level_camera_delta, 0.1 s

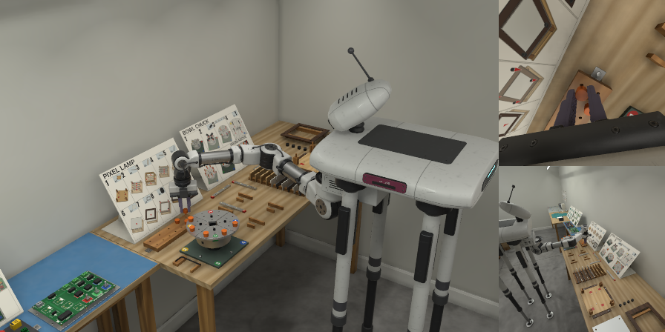R -287 1145 1911, 1 100 1, 99 -1 14, 19. Base. Camera 2063, -1 45 89, 100 2 0

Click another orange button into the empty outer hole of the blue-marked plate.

R503455498500500500481
